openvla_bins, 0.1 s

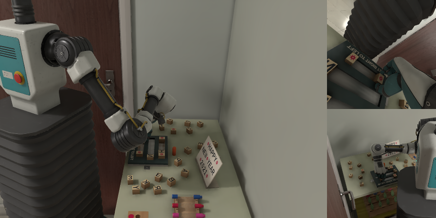R -102 140 1308, -5 84 54, -100 -4 -2, 17, tips 14 26 124, 15 70 125, 7 45 62, -10 43 56, -22 41 51. Base. Camera 1583, 2 -89 -46

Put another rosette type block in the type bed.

128 128 128 128 128 128 52 128 127 128 128 128 128 128 128 128 128 128 128 128 128 128 128 128 128
